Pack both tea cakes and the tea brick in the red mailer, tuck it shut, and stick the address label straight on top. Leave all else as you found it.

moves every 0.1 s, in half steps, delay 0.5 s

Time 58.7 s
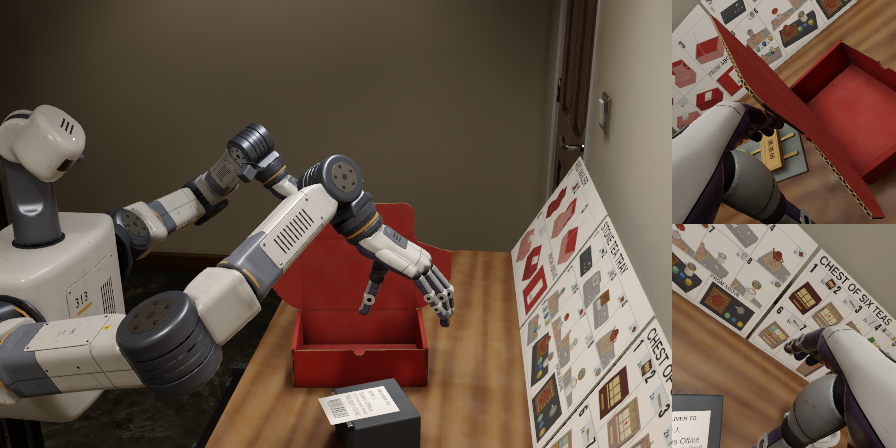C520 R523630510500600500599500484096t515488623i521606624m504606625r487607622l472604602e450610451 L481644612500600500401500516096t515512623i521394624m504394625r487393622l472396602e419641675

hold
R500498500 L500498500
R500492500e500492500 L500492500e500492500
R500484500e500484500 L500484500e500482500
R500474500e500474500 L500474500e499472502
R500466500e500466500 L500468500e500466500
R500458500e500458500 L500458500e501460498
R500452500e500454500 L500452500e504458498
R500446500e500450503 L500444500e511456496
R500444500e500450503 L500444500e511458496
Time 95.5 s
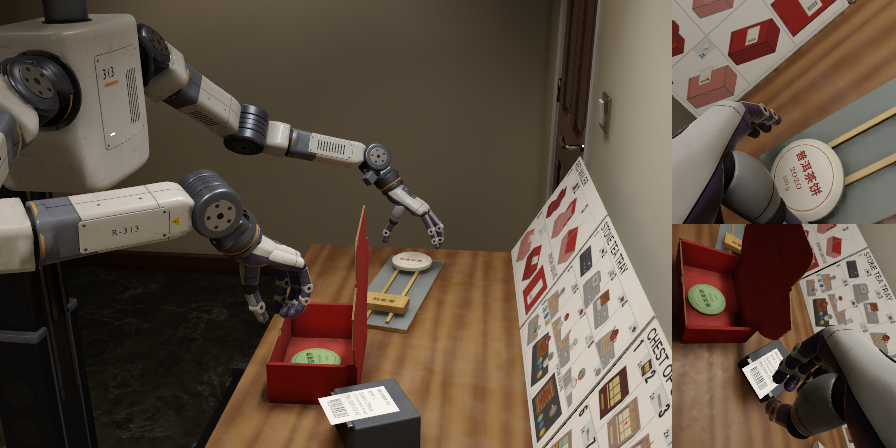C520 R474627507500600500570500572016t515531624i521562625m504562625r488563622l472565609e388575448 L542678692496599490405500532096t516518620i521389621m504388623r487388618l472393600e445605693

hold
hold
Lt499489505i500510505m500513503r500511503l500510507
hold
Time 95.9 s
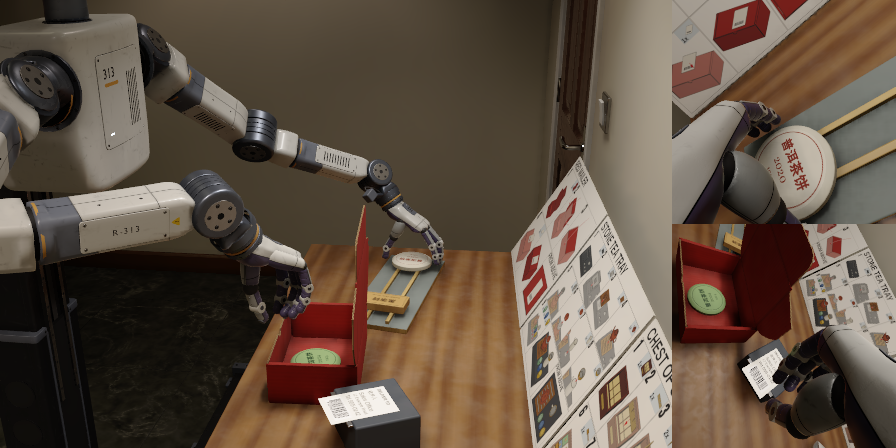C520 R474627507500600500570500572016t515531624i521562625m504562625r488563622l472565609e388575448 L542688692497599490405500532096t516518620i521388621m504388622r487387618l472390598e452606684

Lt500489504i500512504m500511502r500509503l501510506
Lt500498500i500501500m500502500r500505501l501504502
Lt500488502i500504501m500504500
Lt500474504i499510503m500507501
Lt501467503i499516504m500510501
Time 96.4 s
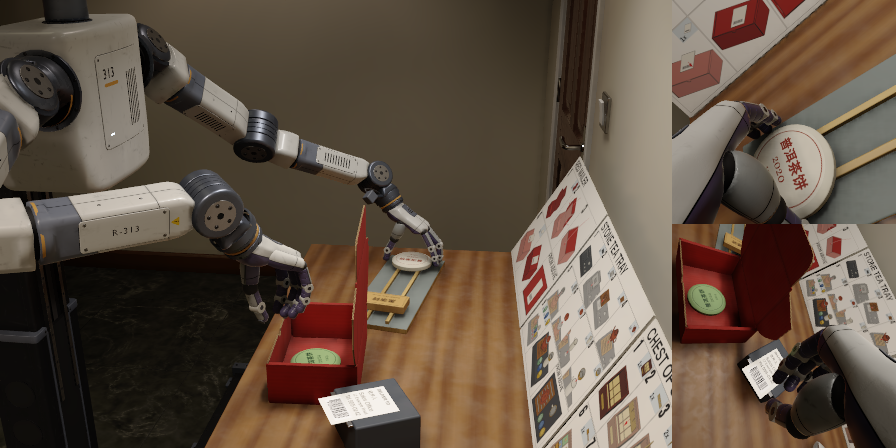C520 R474627507500600500570500572016t515531624i521562625m504562625r488563622l472565609e388575448 L542688692497599490405500532096t515514622i521392623m504394624r487393620l472394602e452606684

Lt500471503
Lt501471502i499518504m501512501
Lt501470502
L500496500m501512500
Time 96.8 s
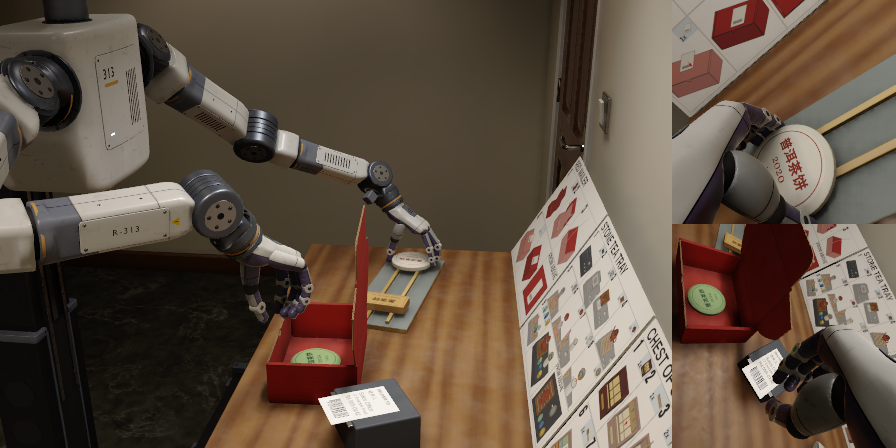C520 R474627507500600500570500572016t515531624i521562625m504562625r488563622l472565609e388575448 L542688692497599490405500532094t515507624i521397625m504399625r487400622l473403606e452606684

L500486500
L500458500
L498420499
L482402484500504500500
L452412458500512500500e424476578
L425432430500518500500e417474575
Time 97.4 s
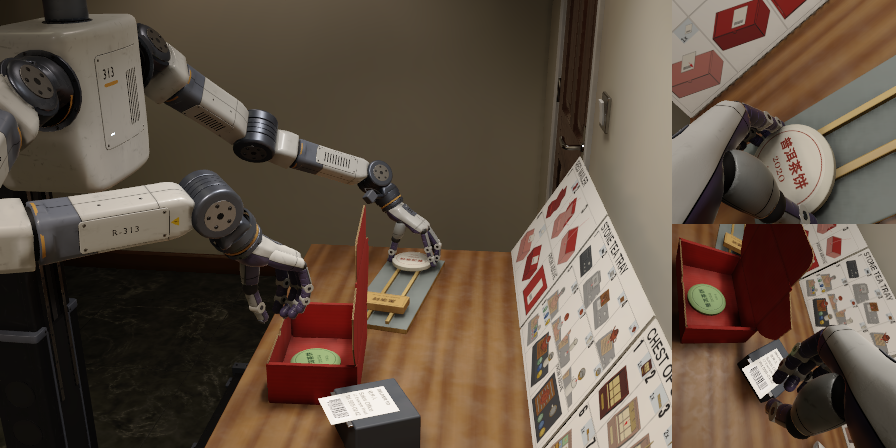C520 R474627507500600500570500572016t515531624i521562625m504562625r488563622l472565609e388575448 L542688692497599490405500532092t515505625i521397625m504399626r487401622l473403606e451607685

L409452412500522500500e420472564
L402468404497526500500e430472552
L397482401497528500500
L395490401499530502500
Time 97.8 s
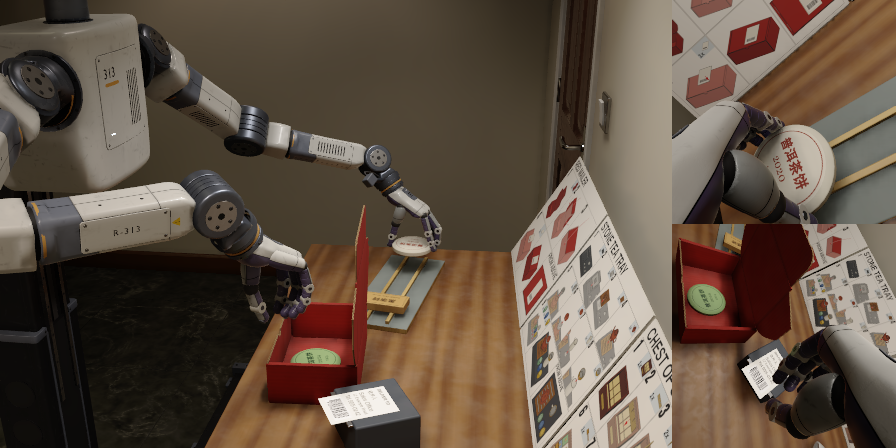C520 R475627507500600500570500572016t515531624i521562625m504562625r488563622l472565609e388575448 L541675691497600491405500532092t515505625i521397625m504399626r487401622l473402606e443605694

L395498401499532502500
L397500401499532502500
L403502393497534500500t500470502
L414502386497534500500
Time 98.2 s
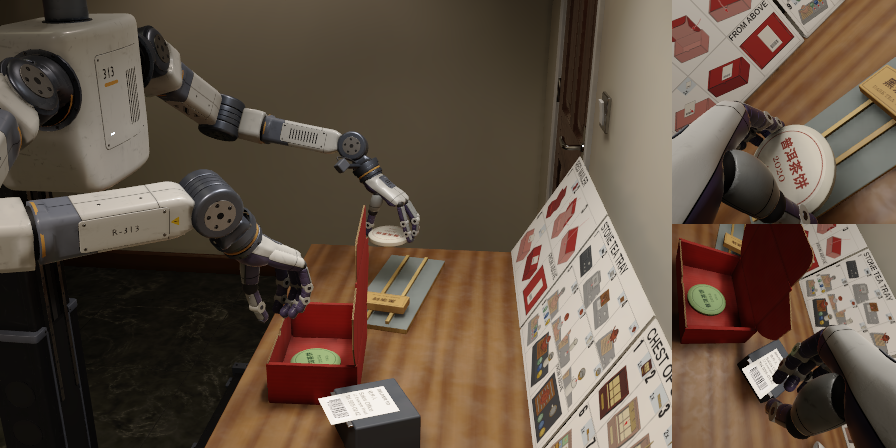C520 R474627507500600500570500572016t515531624i521562625m504562625r488563622l472565609e388575448 L522664673496600492412500548092t515505625i521397625m504399626r487401622l473402606e425598709

L433502375499536502500
L451502367499536502500
L475500359500536500500
L487502356500536500500
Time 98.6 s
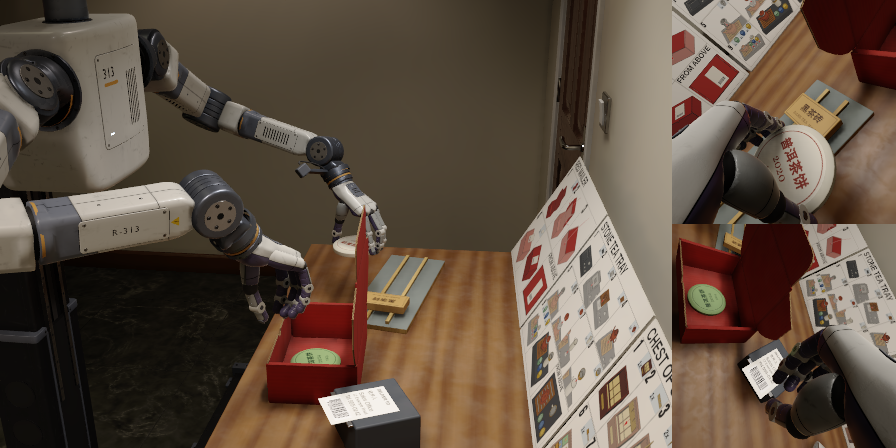C520 R474627507500600500570500572016t515531624i521562625m504562625r488563622l472565609e388575448 L504664656494600493422499563092t515506625i521397625m504399626r487401622l473402606e419595713

L494500354500538500500
L494500354499538502500
L497500356499536502500
L495500362498534499500
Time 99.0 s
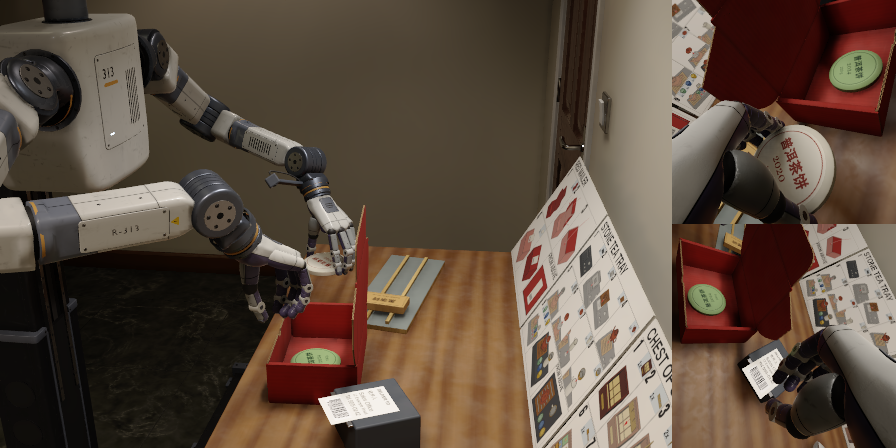C520 R474627507500600500570500572016t515531624i521562625m504562625r488563622l472565609e388575448 L489664633492599494439500579092t515506625i521397625m504399626r487401622l473402606e420602708

L496500388498528499500
L496500424500520500500
L499500462
hold
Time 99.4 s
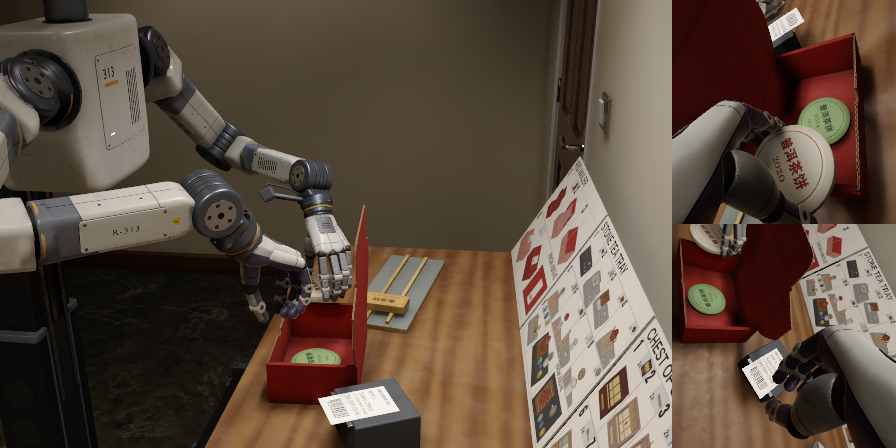C520 R474627507500600500570500572016t515531624i521562625m504562625r488563622l472565609e388575448 L487665604490599497461499592092t515506625i521397625m504399626r487401622l473402606e432615691

hold
L499498502498500499500
L500502500
L498532499
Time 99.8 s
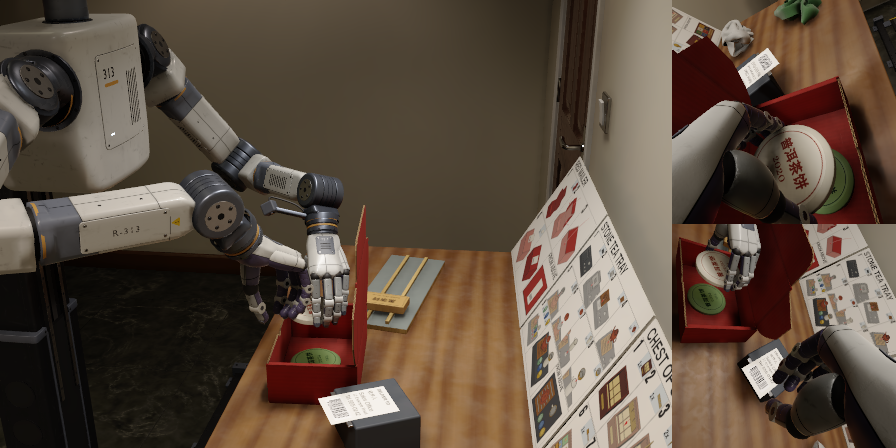C520 R474628507500600500570500572016t515531624i521562625m504562625r488563622l472565609e388575448 L486665580489599499481499598092t515506625i521397625m504399626r487401622l473402606e444620672

L497570500
L496596502
L500598503
L500576500
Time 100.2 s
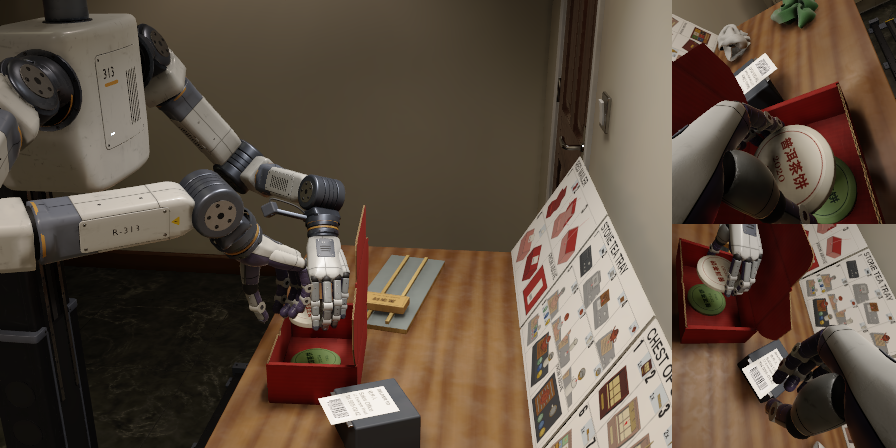C520 R474627507500600500570500572016t515531624i521562625m504562625r488563622l472565609e388575448 L486665580490599498482500598092t515506625i521397625m504399626r487401622l473402606e443620672

L500552500
L500524500
L500508500
hold
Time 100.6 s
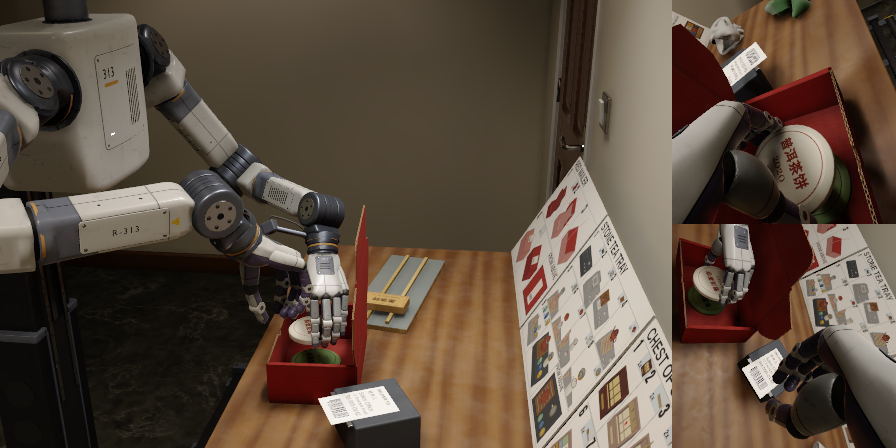C520 R474627507500600500570500572016t515531624i521562625m504562625r488563622l472565609e388575448 L486676580490599498482500598092t515506625i521397625m504399626r487401622l473402606e441623670

hold
L500500500t500482502i499511502m501507500l500499500
Lt500497500i500502500m500501500
Lt500501500i500498500m500498500r500498500l500499499
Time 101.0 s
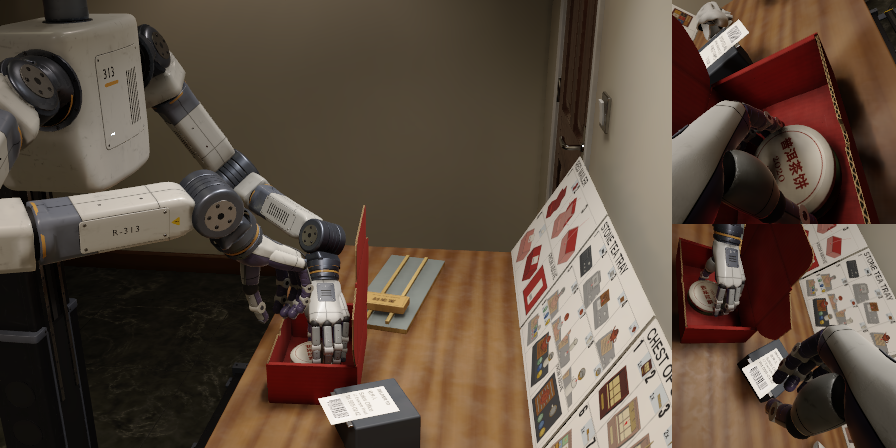C520 R474627507500600500570500572016t515531624i521562625m504562625r488563622l472565609e388575448 L486688580490599498482500598092t515506625i521397625m504399626r487401622l473402606e439625667

Lt500502500i500494498m500495500r500496500l500497499
Lt500505498i500492496m500492498r500490498l500493496
Lt501507497i500490495l500492495
Lt501505498i500496498l499494496
Lr500498500
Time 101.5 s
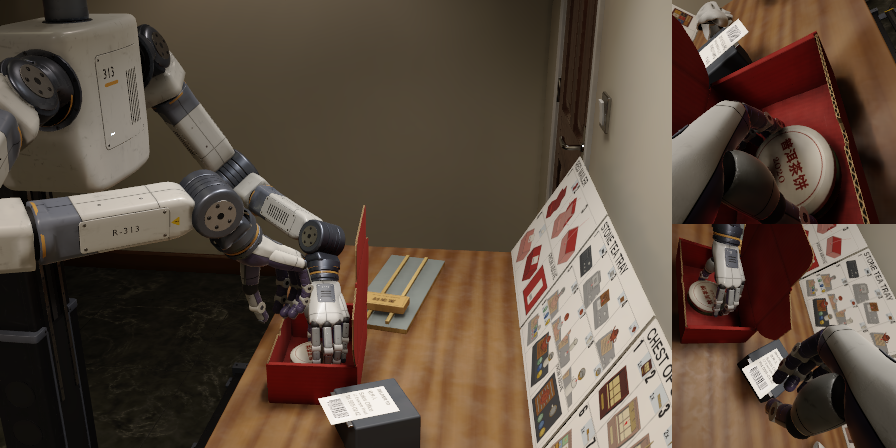C520 R474627507500600500570500572016t515531624i521562625m504562625r488563622l472565609e388575448 L486688580490599498482500598093t515508624i521398625m504400626r487401622l473402606e439625667

L500494500m500499500
L500476500
L500446500
L500408500
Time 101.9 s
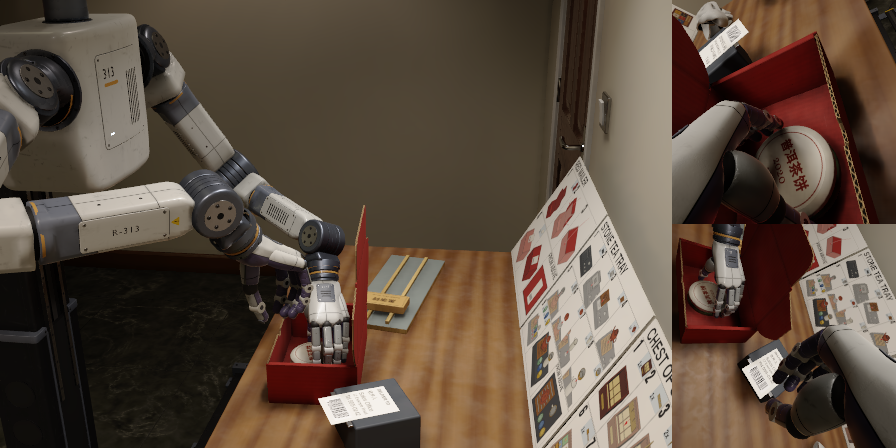C520 R474627507500600500570500572016t515531624i521562625m504562625r488563622l472565609e388575448 L486688580490599498482500598096t515514622i521392623m504392624r487391620l473395601e439625667

L501388516500496500500
L502392550500488500500
L501422587499480502500
L501456620499474502500
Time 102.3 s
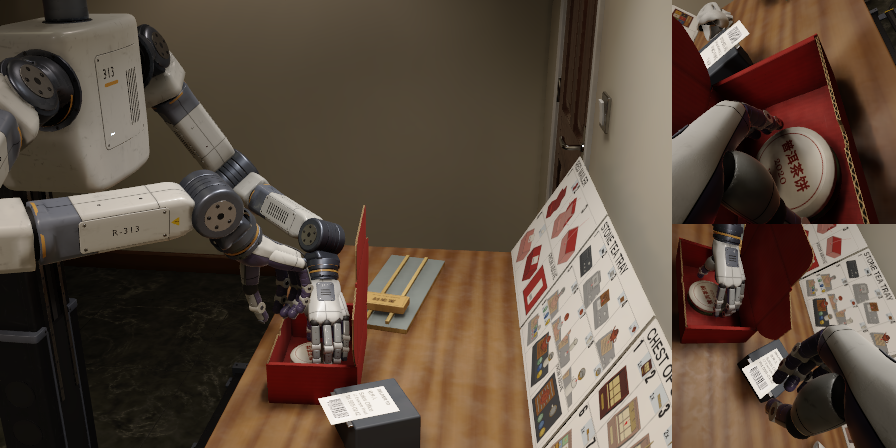C520 R474627507500600500570500572016t515531624i521562625m504562625r488563622l472565609e388575448 L486685580490599498482500598096t515515622i521395624m504391624r487390620l472393600e439624669

L501482640500470503500
L502492645502468501500e431450603
L504494642500466500500
L504494642500466500500
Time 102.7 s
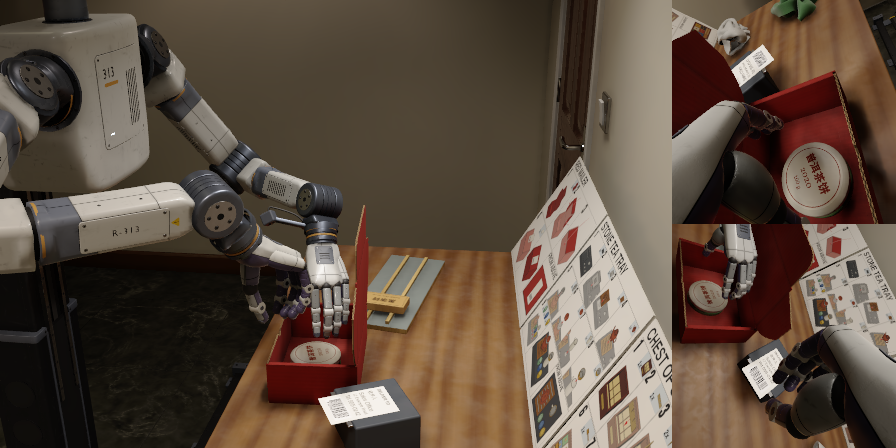C520 R474628507500600500570500572016t515531624i521562625m504562625r488563622l472565609e388575448 L486665586491600498477500597096t515515622i521395624m504391624r487390620l472393600e439619680

L518492637502466501500
L545488625502462501500
L580486600500458500500
L612484558500460500500
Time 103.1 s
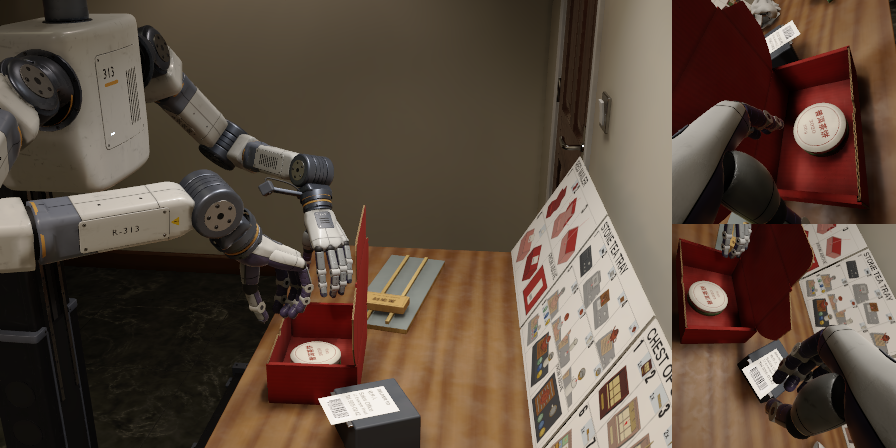C520 R474627507500600500570500572016t515531624i521562625m504562625r488563622l472565609e388575448 L487661609491599496460500592096t515515622i521395624m504391624r487390620l472393600e430612695

L633482521500462500500
L639484496502464501500
L625504483502462501500
L580546471501458498500
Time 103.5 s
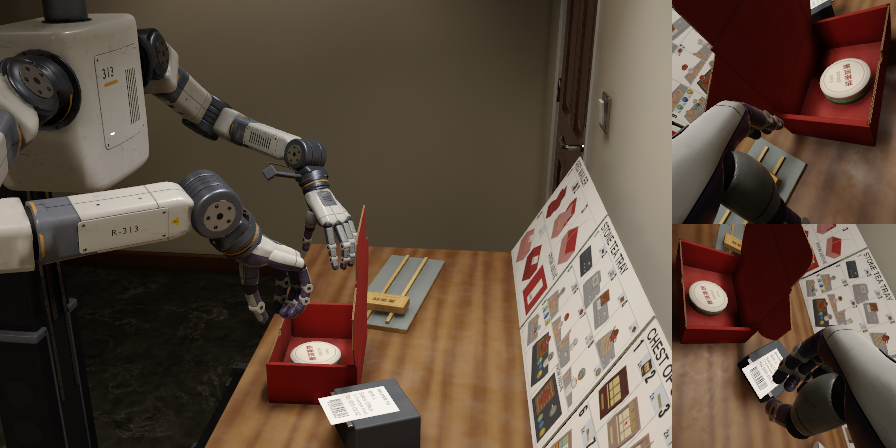C520 R474627507500600500570500572016t515531624i521562625m504562625r488563622l472565609e388575448 L492658638492599493436500577096t515515622i521395624m504391624r487390620l472393600e420597712

L531578466501458498500
L490584467501466498500
L476564476501478498500
L480536487
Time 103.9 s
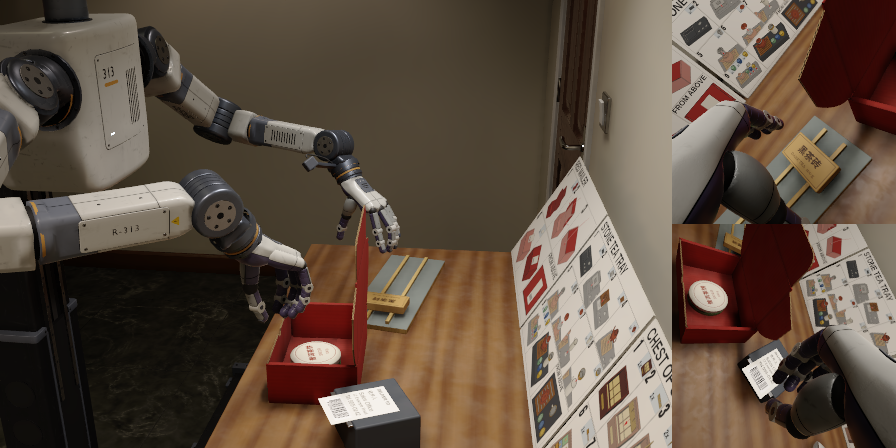C520 R474627507500600500570500572016t515531624i521562625m504562625r488563622l472565609e388575448 L514656643494599491420500560096t515515622i521395624m504391624r487390620l472393600e429603704

hold
hold
hold
hold
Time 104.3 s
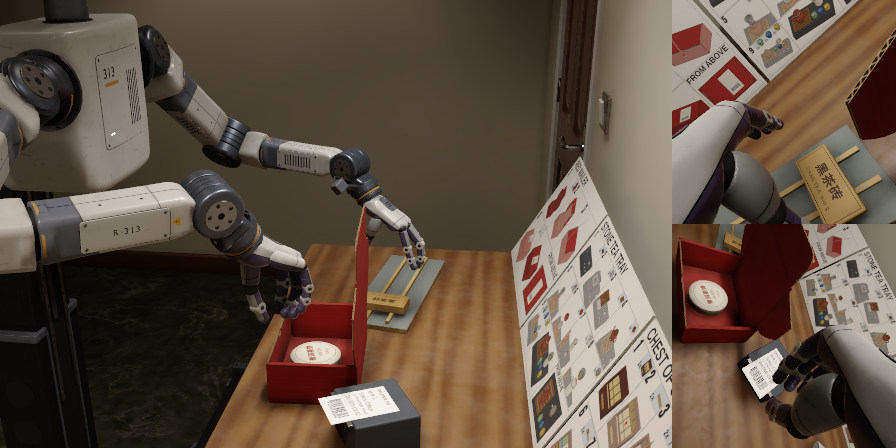C520 R474627507500600500570500572016t515531624i521562625m504562625r488563622l472565609e388575448 L523669637496599490406500535096t515515622i521395624m504391624r487390620l472393600e431615692

L500530497t500504497i500490495m500496497r500496497l500496498
L500556497
L500572497m500497498r500497498
L500564500
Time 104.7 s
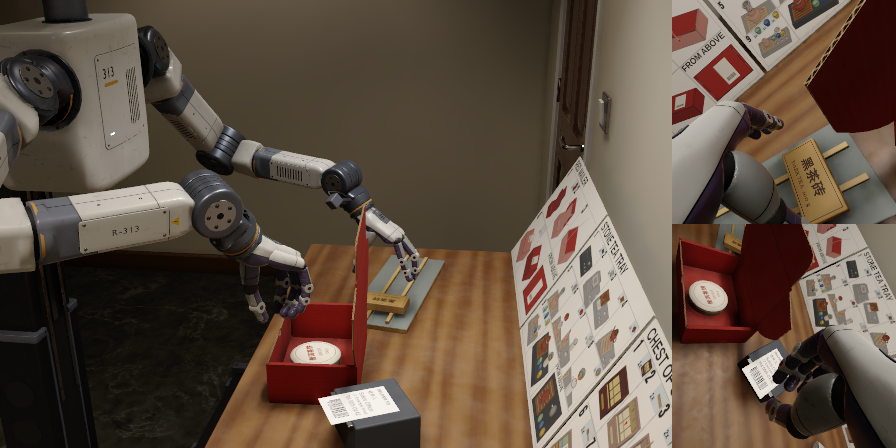C520 R474627507500600500570500572016t515531624i521562625m504562625r488563622l472565609e388575448 L522671636497599490406500533096t515515622i521395624m504391624r487390620l472393600e430616691

L500552500
L500536500
L500518500
hold
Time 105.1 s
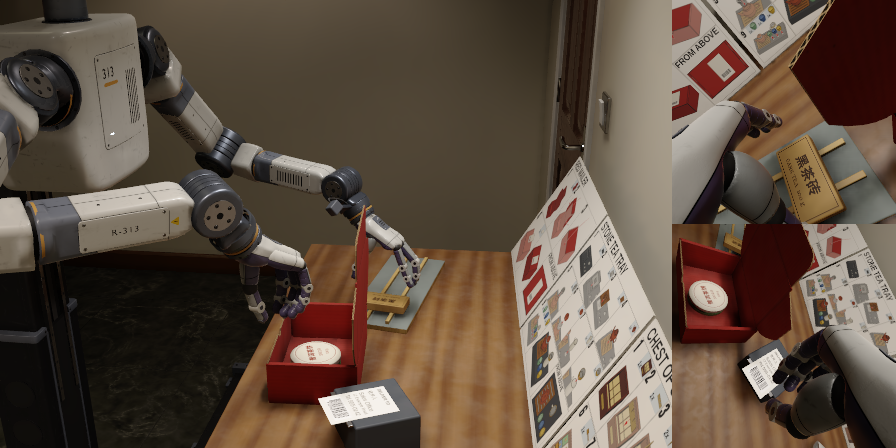C520 R474627507500600500570500572016t515531624i521562625m504562625r488563622l472565609e388575448 L522677635496599490406500533096t516518619i521390622m504388622r487387618l471389598e430617689

L500502500
hold
hold
Lt500491505i500510503m500511504r500512504l501509506
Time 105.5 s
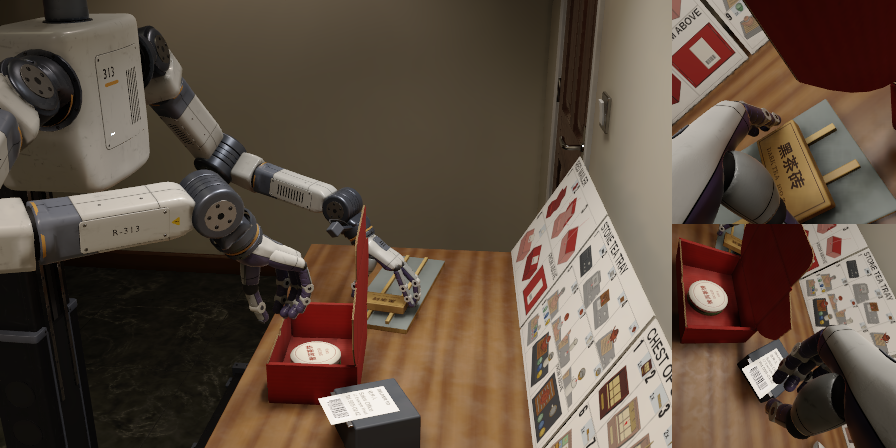C520 R474627507500600500570500572016t515531624i521562625m504562625r488563622l472565609e388575448 L522688635496599490406500533096t515519619i521389622m504387621r487386618l472389598e430620685

hold
Lt500490504i500503501m500510503r500510503
Lt500500499i500499500m500496499l500504502
Lt500494501i500503501m500495499
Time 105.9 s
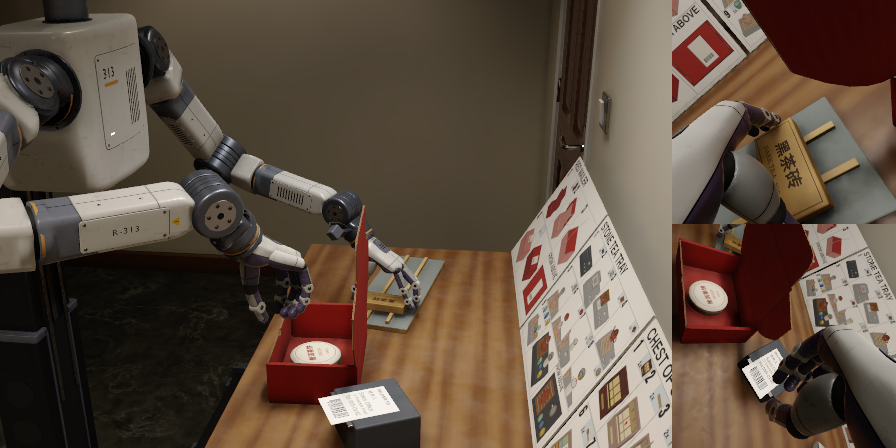C520 R474627507500600500570500572016t515531624i521562625m504562625r488563622l472565609e388575448 L522688635497599490406500533096t515519619i521389622m504387621r487386618l472389598e430620685

Li500505501
Lt500493503i500507502m500502501r500502500l500501501
Lt500492502
L500494500t500490503
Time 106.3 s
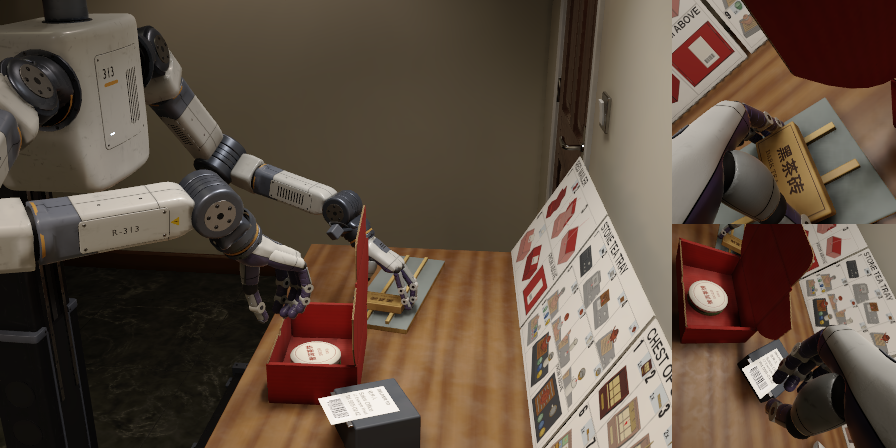C520 R474627507500600500570500572016t515531624i521562625m504562625r488563622l472565609e388575448 L522688635497599490406500533096t515514622i521396625m504398625r487398621l472398603e430620685

L500484500t500488503i500508502m500503501r500502500l500501501
L502458501t500483504i500514501m500507501l500505502
L499424502t500482504i500515501r500503501
L477404513500508500500t500481504m500505500r500504501
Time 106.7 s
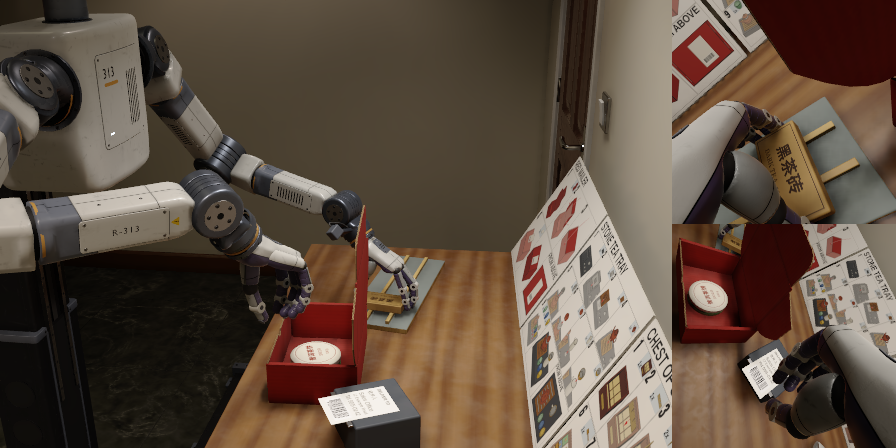C520 R474627507500600500570500572016t515531624i521562625m504562625r488563622l472565609e388575448 L522688635497599490406500533096t515513622i521398625m504394625r487399621l472400605e430620685

L442406529500524500500t500479504
L407430529500532500500t500478505i500512502
L380456508500532500500t500477505i500513502
L371478471499530502500t500476504i500515502m500505500
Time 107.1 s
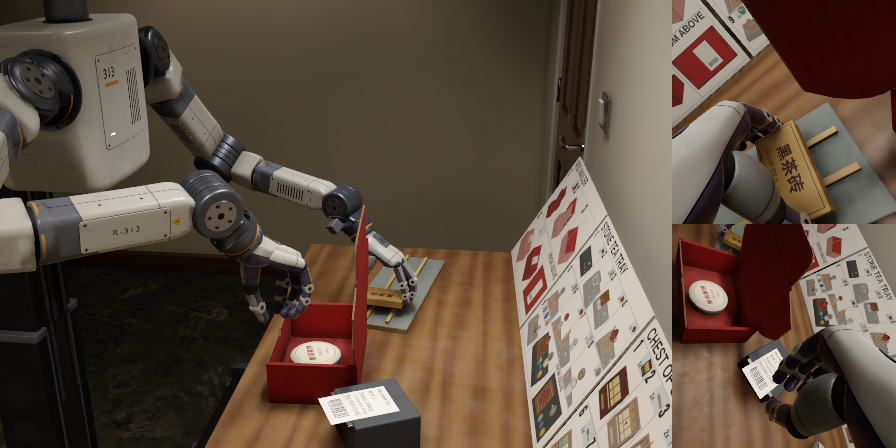C520 R475627507500600500570500572016t515531624i521562625m504562625r488563622l472565609e388575448 L522681636497599490406500533096t515512623i521401625m504399626r487399621l473407608e430618688

L380488436499534502500t500475505
L409494402500542503500t500474505i499517502m500506501
L444498379500548503500t499473504
L475500362499554502500t499472505i500518502m500507501r501505501
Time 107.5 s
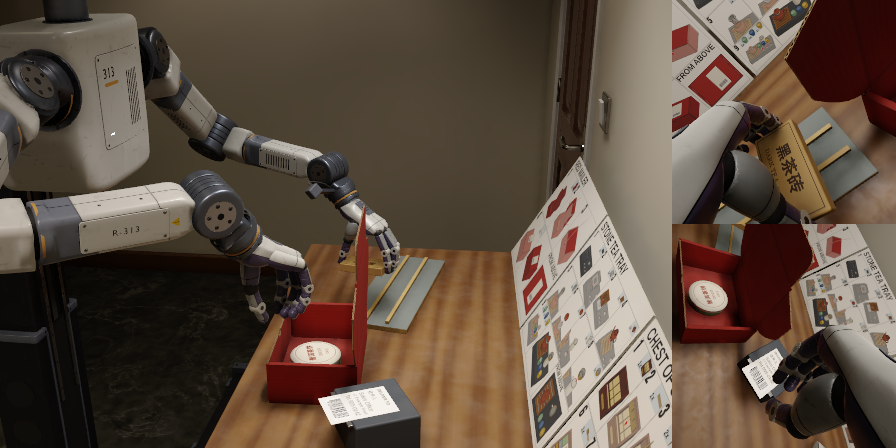C520 R474627507500600500570500572016t515531624i521562625m504562625r488563622l472565609e388575448 L509667640496600491412501547096t515512623i521400625m504399625r487399621l473409608e425610700

L492502360500556500500t499471504i500519502
L499502358500558500500t499470504
L500502356499558502500t500468504i500520502m500508500r500505501
L500500369499552502500
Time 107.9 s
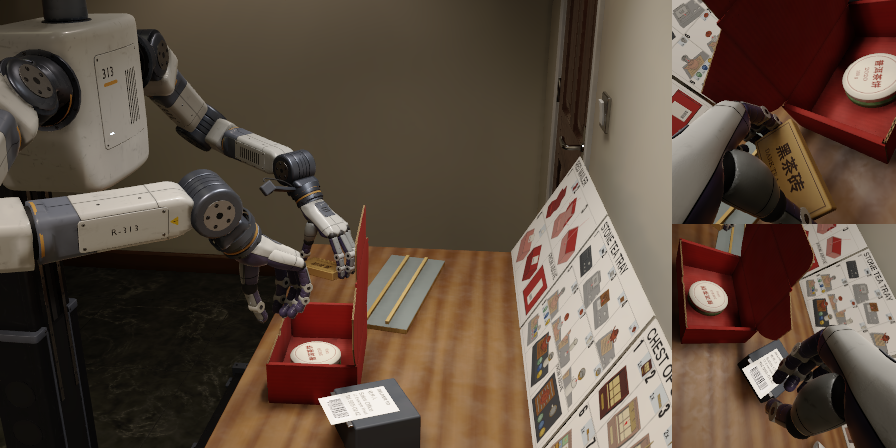C520 R474627507500600500570500572016t515531624i521562625m504562625r488563622l472565609e388575448 L488664626494600493426500567096t516512623i521400625m504399625r487399621l473409608e417605707

L500500392498542499500t500466504i499522502
L500500432498526499500t500465504m501509501r500506501
L499500469498512499500t500464504i499523502
L501498493500504500500t500463504i500524502m501510501
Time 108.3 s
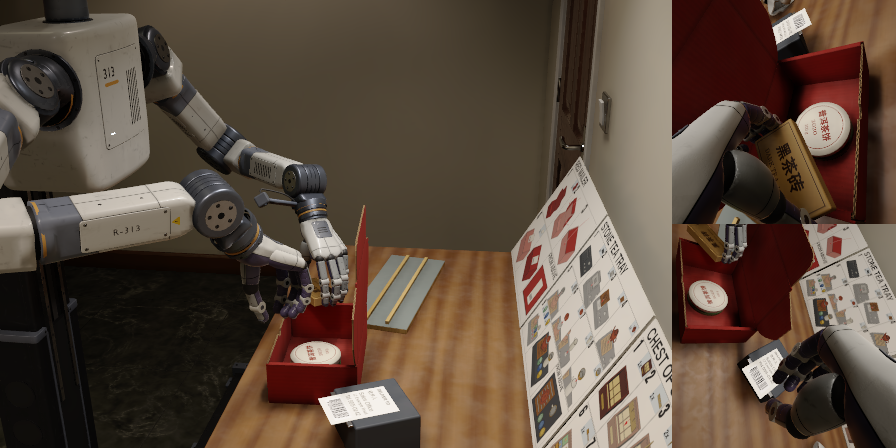C520 R474627507500600500570500572016t515531624i521562625m504562625r488563622l472565609e388575448 L486665595490599496461499592096t516511623i521400625m504399626r488399622l473409608e435617686

hold
hold
L500534500
L499566502
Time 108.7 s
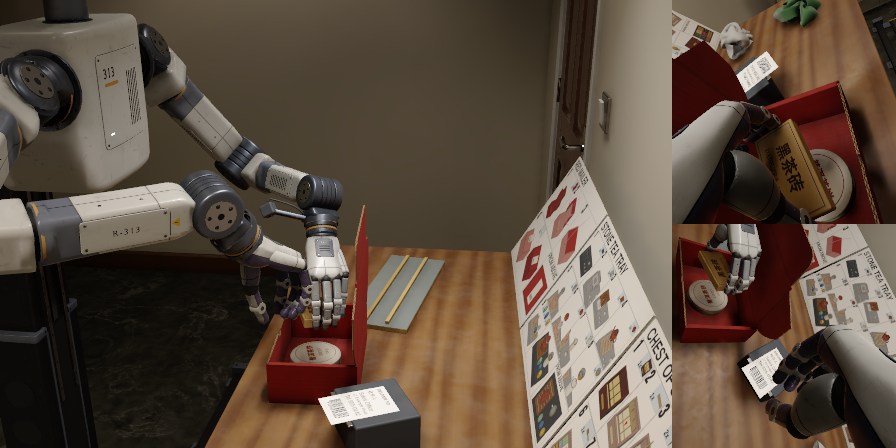C520 R475628507500600500570500572016t515531624i521562625m504562625r488563622l472565609e388575448 L486665580490599498481500598096t516511623i521400625m504399626r487399622l473409608e444619674

L498584503
L502572501
L500556500
L500538500
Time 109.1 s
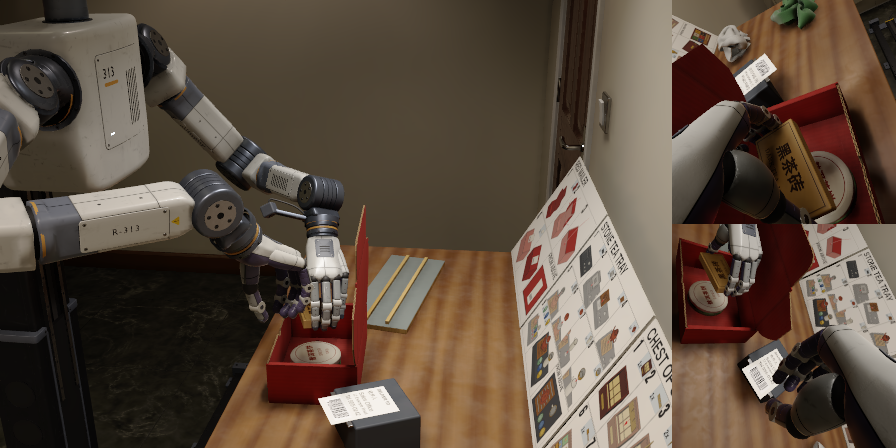C520 R474627507500600500570500572016t515531624i521562625m504562625r488563622l472565609e388575448 L486665580490599498482500598096t516511623i521400625m504399626r487399622l473409608e445619673

L500518500
hold
hold
Lt499472504i499518502m500507500r501505501
